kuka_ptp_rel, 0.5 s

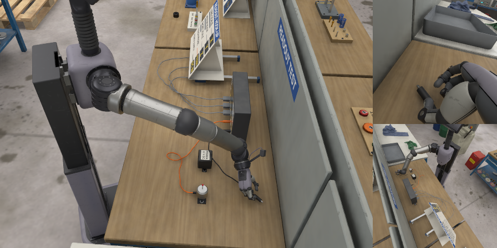R joints 81 38 42 54 65 66 2, 539 -466 23, 46 -37 -81, -62 -78 0, 13, tips 14 22 90, 14 58 91, 5 36 62, -8 34 56. Torso joints 844. Base. Camera 49 -1067 1135, 22 67 -71, 95 -32 0

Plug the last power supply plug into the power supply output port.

PTP_REL {A1 -3.53, A2 -2.33, A3 1.05, A4 -6.27, A5 1.92, A6 -1.95, A7 -2.28}
